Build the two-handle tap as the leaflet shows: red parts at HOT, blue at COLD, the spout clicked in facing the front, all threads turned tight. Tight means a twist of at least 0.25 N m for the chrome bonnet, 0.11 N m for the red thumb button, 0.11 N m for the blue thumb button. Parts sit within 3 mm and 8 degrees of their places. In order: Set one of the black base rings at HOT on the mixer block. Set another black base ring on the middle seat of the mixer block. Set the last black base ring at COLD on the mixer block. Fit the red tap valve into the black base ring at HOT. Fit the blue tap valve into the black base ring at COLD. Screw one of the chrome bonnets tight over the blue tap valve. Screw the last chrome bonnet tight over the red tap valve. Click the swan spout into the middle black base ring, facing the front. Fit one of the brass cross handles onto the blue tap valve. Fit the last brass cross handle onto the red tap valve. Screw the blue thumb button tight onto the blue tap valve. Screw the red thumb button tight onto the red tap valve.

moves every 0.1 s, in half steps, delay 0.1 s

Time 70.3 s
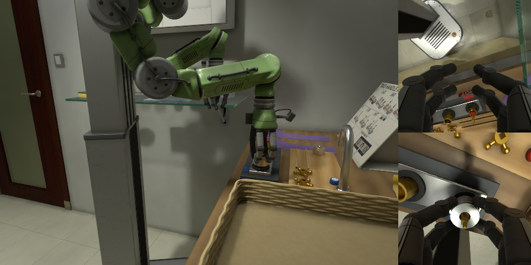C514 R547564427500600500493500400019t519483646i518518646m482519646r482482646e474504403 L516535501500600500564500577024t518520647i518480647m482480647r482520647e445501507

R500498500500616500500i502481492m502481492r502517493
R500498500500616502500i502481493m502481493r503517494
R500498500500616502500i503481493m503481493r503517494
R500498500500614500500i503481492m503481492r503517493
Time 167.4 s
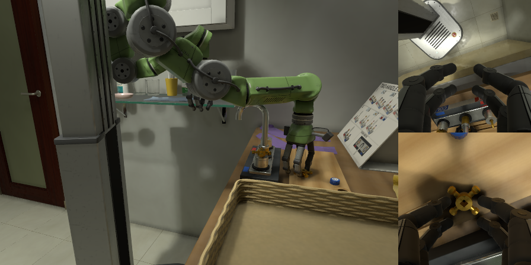C514 R578577434500600500430500429037t519473646i518527646m482527646r482474646e505505409 L501535492500600500564500577024t518520647i518480647m482480647r482520647e429500497

Rt500507500i500489500m500490500r500510500
Rt500503499i500495499m500495499r500504499
Rt500508496i500488495m500491496r500509496
Rt500514494i500482492m500485493r500514493
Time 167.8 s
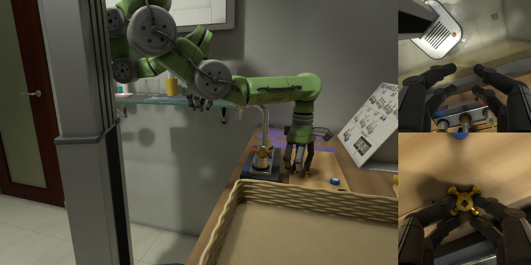C514 R578577434500600500430500429020t519482647i518519647m482515646r482485646e505505409 L501535492500600500564500577024t518520647i518480647m482480647r482520647e429500497

hold
R498492500m500492497r500508497
R498474502t500512496i500484494m500495499r500505499
R500454510500502500500m500495498
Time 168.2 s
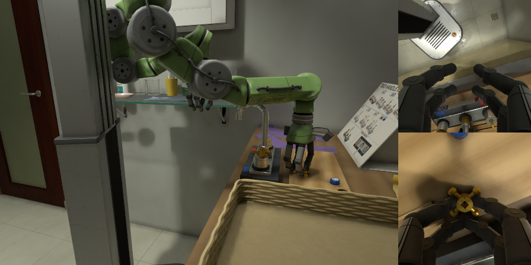C514 R578576434500600500430500429017t519484646i518517646m482506642r482494642e505505409 L501535492500600500564500577024t518520647i518480647m482480647r482520647e429500497

R501438530500504500500
R502432555500508500500t500513495i500483493m500494497r500506497
R502434581500514500500t500514494i500481492m500492496r500508496
R497438598500518500500
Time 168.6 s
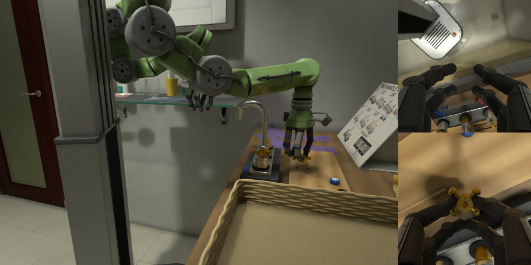C514 R578565440500600500427500431017t519484646i518518646m482506643r482494643e506502411 L501535491500600500564500577024t518520647i518480647m482480647r482520647e429500497

R486438606500522500500
R467442601500524500500
R446448595502522500500
R435460581502520500500
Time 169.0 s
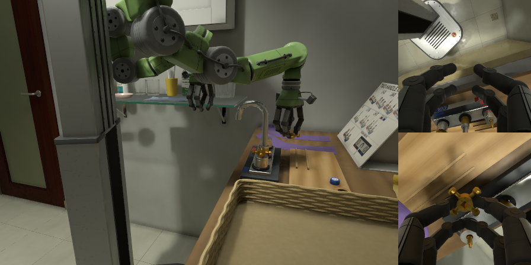C514 R575552462501600499417500444017t519484646i518517646m482506642r482494642e509496422 L501535492500600500564500577024t518520647i518480647m482480647r482520647e429500497

R434476564500516502500
R448492548500510502500
R468516528
R486526513502502500500
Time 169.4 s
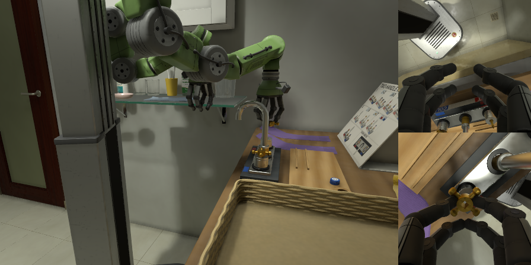C514 R562547477501600500411500453017t519484646i518517646m482506642r482494642e504495427 L501535492500600500564500577024t518520647i518480647m482480647r482520647e429500497

R494516503
R498504498
hold
R497498496500500500500
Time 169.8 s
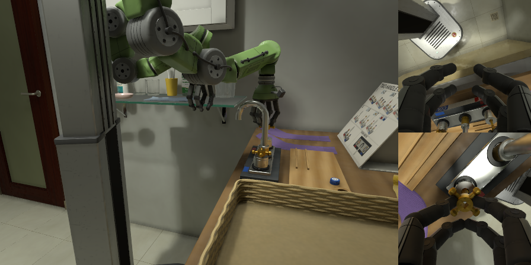C514 R561550479501600500411501454017t519484646i518517646m482506642r482494642e503497427 L501535492500600500564500577024t518520647i518480647m482480647r482520647e429500497

hold
R500504498
R499510496
R499510496
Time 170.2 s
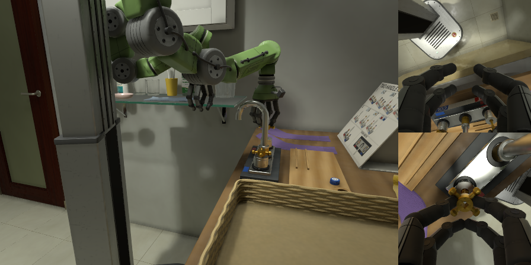C514 R561551478500600500411500454017t519484646i518517646m482506642r482494642e503497427 L501535492500600500564500577024t518520647i518480647m482480647r482520647e429500497

R499508496
R497510496
R497510496500502500500
R498508498
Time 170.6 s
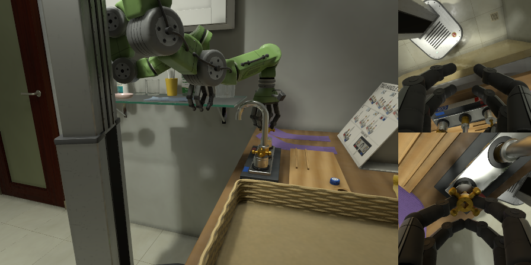C514 R561553478500600500411500454017t519484646i518517646m482506642r482494642e503498427 L501535492500600500564500577024t518520647i518480647m482480647r482520647e429500497

R500508498500498500500
R498510498500496500500
R498510498500494500500
R497512496500494500500
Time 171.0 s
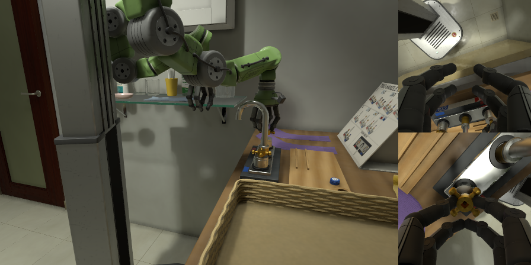C514 R561556478500600500411500454017t519484646i518517646m482506642r482494642e503499427 L501535492500600500564500577024t518520647i518480647m482480647r482520647e429500497

R497510496500494500500
R497510496500496500500
R497508496500496500500
hold
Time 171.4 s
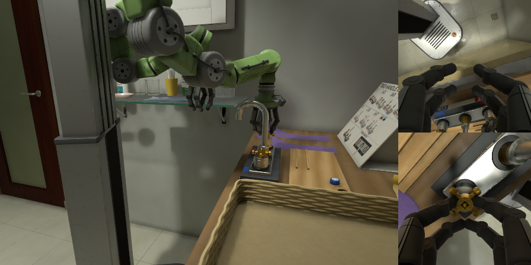C514 R561558478500600500413500450017t519484646i518517646m482506642r482494642e503499427 L501535492500600500564500577024t518520647i518480647m482480647r482520647e429500497

hold
Rt500513495i500482493m500493497r500507497
Rt500506498i500491498m500497499r500503499
Rt500499500i500500501m500501500r500500501
Ri500501500r500499500
Rt500499500i500501500m500501500r500498500
Rt500498499i500502499m500502499r500498499
Rt500497500i500503500m500503500r500497500
Rt500492500i500509500m500513502r500487502
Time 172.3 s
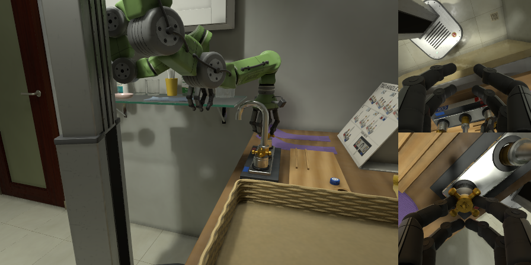C514 R561559478500600500414500449022t519481646i518520646m482508643r482492643e503499427 L501535492500600500564500577024t518520647i518480647m482480647r482520647e429500497

Rm500515503r500486503
Rt500496500m500513503r500488503
Ri500501500r500493502
R498486498i500498500m500504501r500496501
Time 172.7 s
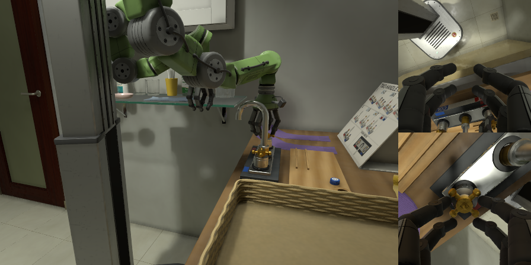C514 R561559478500600500414500449038t519474646i518528647m482522645r482479645e503499427 L501535492500600500564500577024t518520647i518480647m482480647r482520647e429500497

R500466498
R510450490r500498500
R524442475
R543454454
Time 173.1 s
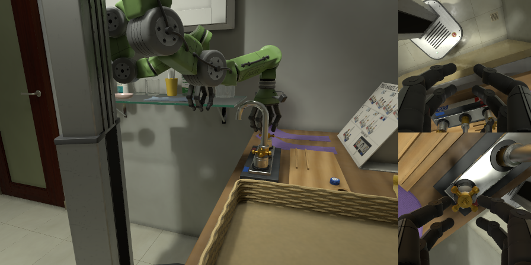C514 R562553477500600500414500449036t519474646i518526647m482525646r482475646e504498427 L501535492500600500564500577024t518520647i518480647m482480647r482520647e429500497

R560474428
R569494409
R567508395500498500500
R559518386
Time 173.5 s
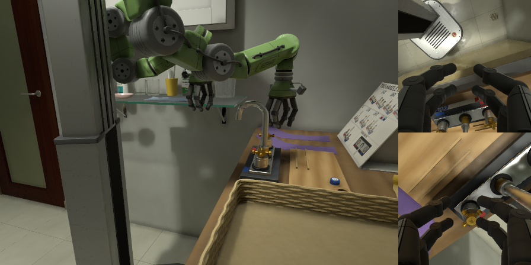C514 R574547464500600500414500449036t519474646i518526646m482525646r482474646e510494422 L501535492500600500564500577024t518520647i518480647m482480647r482520647e429500497

R552524383
R548528384500498498500
R546532384
R542538393
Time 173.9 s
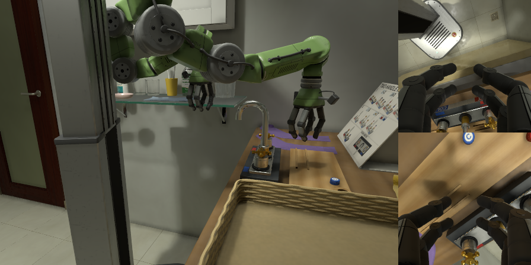C514 R586552439499600501415500448036t519474646i518526646m482525646r482474646e514495413 L501535492500600500564500577024t518520647i518480647m482480647r482520647e429500497

R537542408
R525546435
R512546467
R504534489
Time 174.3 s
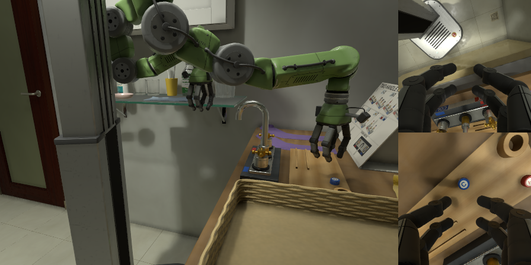C514 R594561420499600501415500448036t519474646i518526646m482525646r482474646e519496406 L501535491500600500564500577024t518520647i518480647m482480647r482520647e429500497

R500514498
R498500500
R496498501500498500500
hold
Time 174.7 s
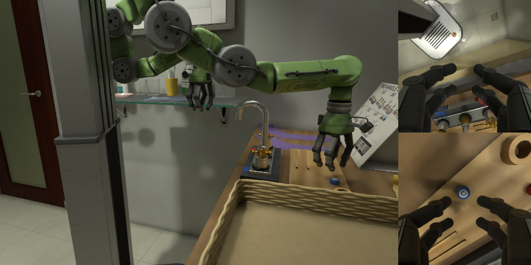C514 R595566418500600500415500448036t519474646i518526646m482525646r482474646e519497405 L501535492500600500564500577024t518520647i518480647m482480647r482520647e429500497

R498498500500500500500
R498500500
R498508500
R500520500
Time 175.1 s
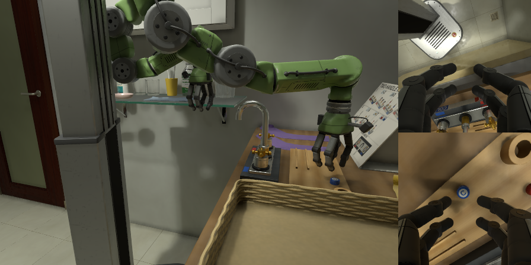C514 R595566419500600500415500447036t519474646i518526646m482525646r482474646e519497405 L501535492500600500564500577024t518520647i518480647m482480647r482520647e429500497

R500532502
R498540502
R498538500500500498500
R498532500
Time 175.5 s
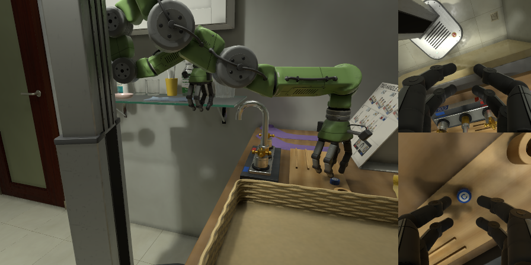C514 R595572419499600500415499447036t519474646i518526646m482525646r482474646e521498406 L501535492500600500564500577024t518520647i518480647m482480647r482520647e429500497

R500518500
hold
hold
hold
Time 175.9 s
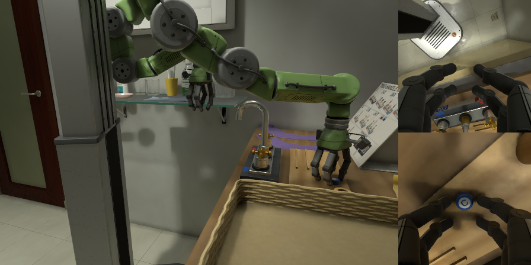C514 R596577419500600500415500447036t519474646i518526646m482525646r482474646e521498406 L501535492500600500564500577024t518520647i518480647m482480647r482520647e429500497

hold
Rt500503500i500497500m500498500r500503500
Rt500509500i500491500m500492500r500508500
Rt500512500i500488500m500489500r500511500
Rt500502500i500498500m500498500r500502500
Rt500503498i500494497m500495498r500505498
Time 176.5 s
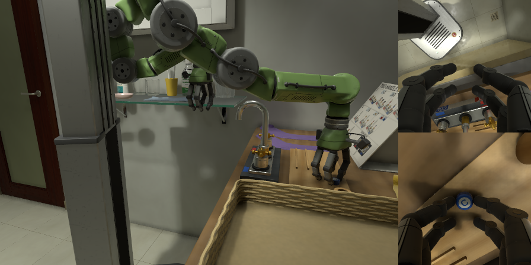C514 R596577419500600500415500447022t519482647i518520647m482519646r482480646e521498406 L501535492500600500564500577024t518520647i518480647m482480647r482520647e429500497

Rt500508496i500487494m500490496r500510496
R498494500t500511496i500484494m500486495r500514495
R496476501m500490496
R490454500500496500500t500512496i500484495m500494498r500507498
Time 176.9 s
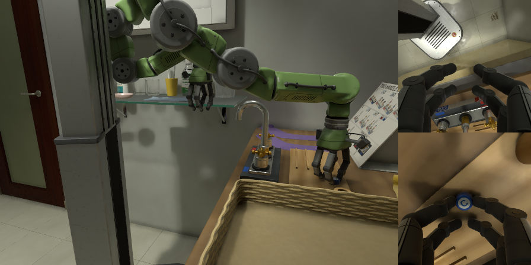C514 R595577419500600500415500447020t519482646i518518645m482509643r482490643e521498406 L501535492500600500564500577024t518520647i518480647m482480647r482520647e429500497

R466438502500478500500r500504499
R440430507500454500500
R415430511500426500500
R399434512498406502500
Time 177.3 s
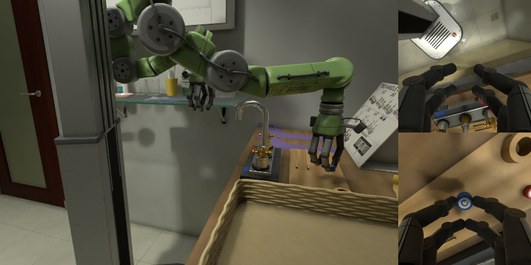C514 R589565420501600500425501434019t519483646i518518646m482507642r482494642e513500405 L501535492500600500564500577024t518520647i518480647m482480647r482520647e429500497

R393440513498394502500
R397446512498390502500
R394454511498390502500
R392464511499396504500
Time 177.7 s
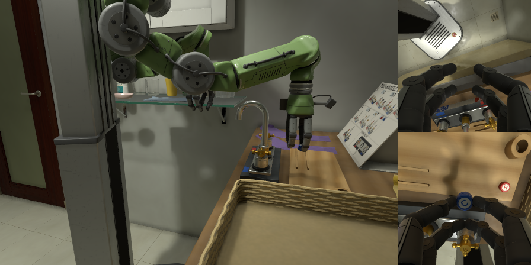C514 R568552422502600500489500401019t519483646i518518646m482507642r482494642e493500403 L501535492500600500564500577024t518520647i518480647m482480647r482520647e429500497

R398476510499410504500
R416492507501430504500
R444516504500458502500
R470530501500480502500
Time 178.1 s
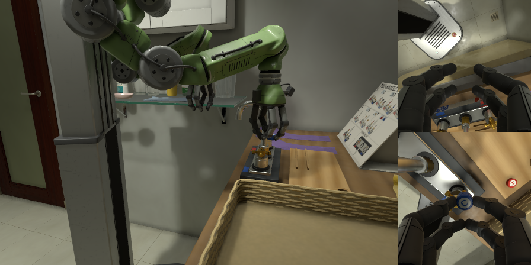C514 R547546424501600500551500414019t519483646i518518646m482507642r482494642e475497399 L501535492500600500564500577024t518520647i518480647m482480647r482520647e429500497

R488522500
hold
hold
hold
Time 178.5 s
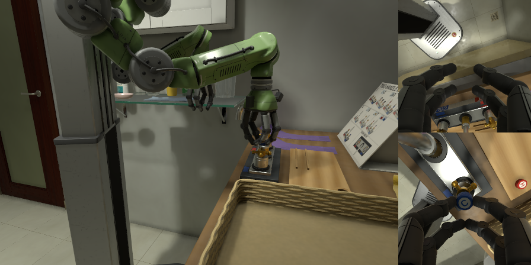C514 R543550424500600500559500419019t519483646i518518646m482507642r482494642e472499397 L501535492500600500564500577024t518520647i518480647m482480647r482520647e429500497

R496508501
R494516501
R496518501
R498516500
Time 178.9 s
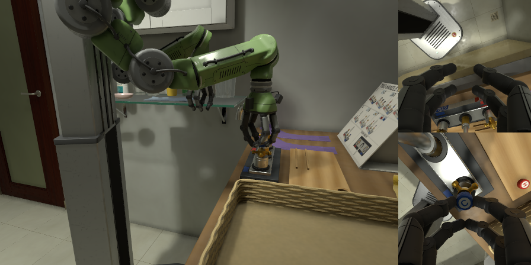C514 R543552425500600500559500419019t519483646i518518646m482507642r482494642e471499397 L501535492500600500564500577024t518520647i518480647m482480647r482520647e429500497

hold
hold
hold
R496500503500528500500
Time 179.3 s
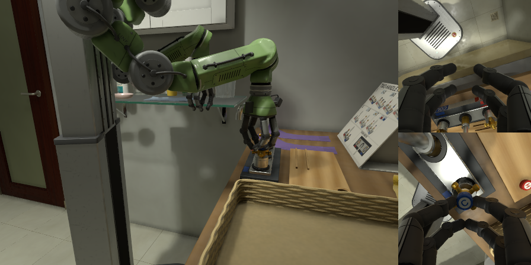C514 R543554425500600500559500419019t519483646i518518646m482507642r482494642e471500397 L501535492500600500564500577024t518520647i518480647m482480647r482520647e429500497

R493500507500560500500
R494500511500586500500
R497500515500602500500
R499500516500612500500
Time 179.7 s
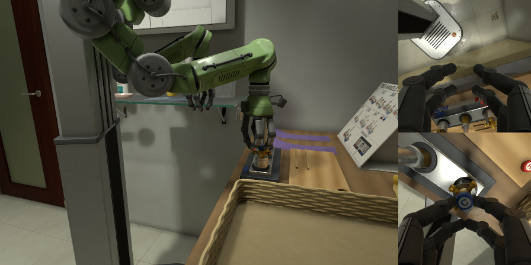C514 R542554426500600500524500403019t519483646i518518646m482507642r482494642e471502397 L501535492500600500564500577024t518520647i518480647m482480647r482520647e429500497

R503500518500614500500
R507500515500616502500
R508500513500616502500
R512500510500614500500
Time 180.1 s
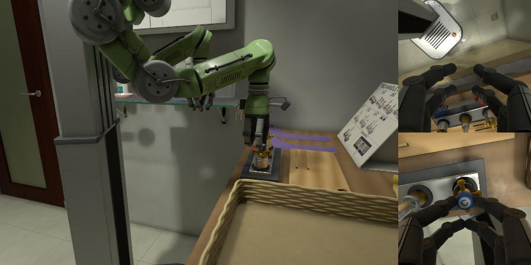C514 R543554430500600500445500417019t519483646i518518646m482507642r482494642e474505399 L501535492500600500564500577024t518520647i518480647m482480647r482520647e429500497

R514500508500614500500
R515500503500614500500
R516500501500614500500
R516500497500612500500
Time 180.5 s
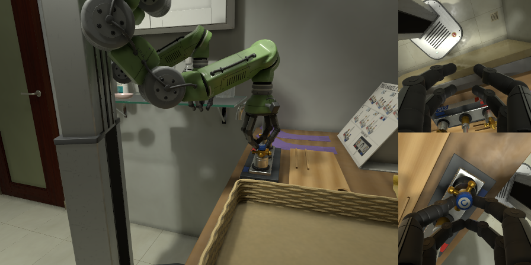C514 R546554432500600500401500486019t519482646i518518646m482507642r482494642e478509400 L501535492500600500564500577024t518520647i518480647m482480647r482520647e429500497

R515500493500614500500
R514500489500614500500
R512500486500614500500
R507500484500614500500
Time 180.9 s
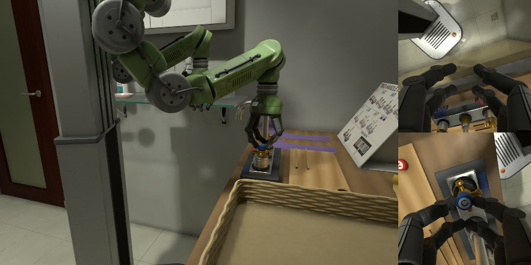C514 R549554431500600500417500556019t519483646i518518646m482507642r482494642e481511402 L501535492500600500564500577024t518520647i518480647m482480647r482520647e429500497

R505500483500614500500
R501500482500612500500
R499500482500612500500
R495500481500614500500
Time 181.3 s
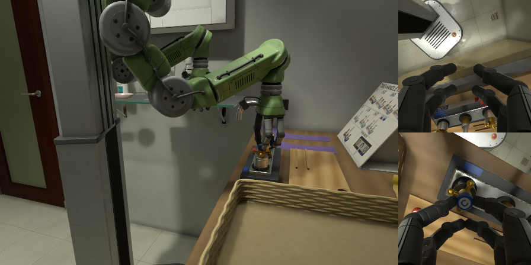C514 R551554427500600500497500600019t519483646i518518646m482507642r482494642e482514401 L501535492500600500564500577024t518520647i518480647m482480647r482520647e429500497

R491500483500614500500
R487500486500614500500
R483500487500614500500
R482500491500612500500
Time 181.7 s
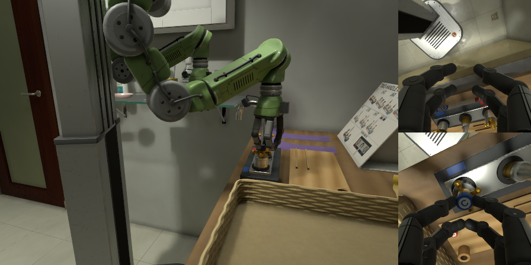C514 R550554424500600500572500569019t519483646i518518646m482507642r482494642e480516400 L501535492500600500564500577024t518520647i518480647m482480647r482520647e429500497

R483500495498610500500
R483500497500596500500
R486500499500574500500
R492500499500542500500
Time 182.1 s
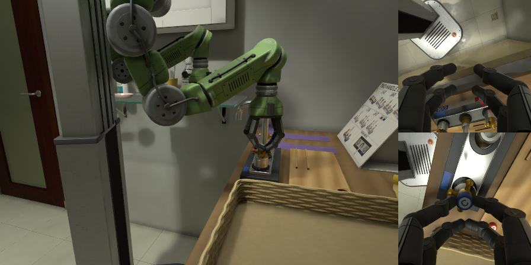C514 R547554423500600500600500505019t519483646i518518647m482507642r482494642e478519399 L501535492500600500564500577024t518520647i518480647m482480647r482520647e429500497

hold
hold
hold
R500500498500494502500t500505498i500491497m500498499r500502499
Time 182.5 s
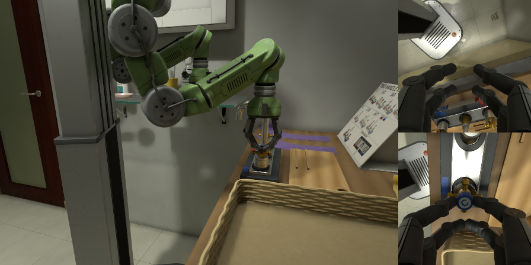C514 R545554423500600500598500479019t519483646i518518647m482507642r482494642e477519399 L501535492500600500564500577024t518520647i518480647m482480647r482520647e429500497

R502500498500484502500t500499500i500499500m500499500r500501500
R504500497500464500500i500501500m500501500r500499500
R508500499500442500500t500499500i500502500m500502500r500498500
R513500502500416500500t500498500i500502500m500503500r500497500
